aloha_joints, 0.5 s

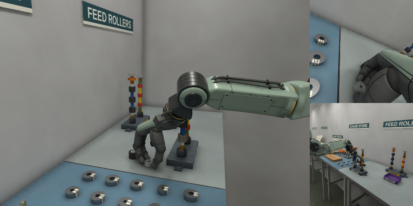R joints 6 19 77 -28 -71 51, 677 -136 18, 0 0 -100, 61 -79 0, 26, tips 20 38 146, 30 83 149, 8 83 148, -13 49 75. Torso joints 710. Base. Camera 724 454 338, -9 -97 -23, -100 9 2
[0.098, 0.327, 1.339, -0.486, -1.232, 0.882, 0.23, 0.020, 0.038, 0.146, 0.030, 0.083, 0.149, 0.008, 0.083, 0.148, -0.013, 0.049, 0.075, 0.710, 0.000, 0.000, 0.000]

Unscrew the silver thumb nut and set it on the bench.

[0.098, 0.325, 1.370, -0.479, -1.261, 0.864, 0.42, 0.020, 0.022, 0.149, 0.031, 0.089, 0.150, 0.008, 0.088, 0.150, -0.013, 0.049, 0.080, 0.710, 0.000, 0.000, 0.000]
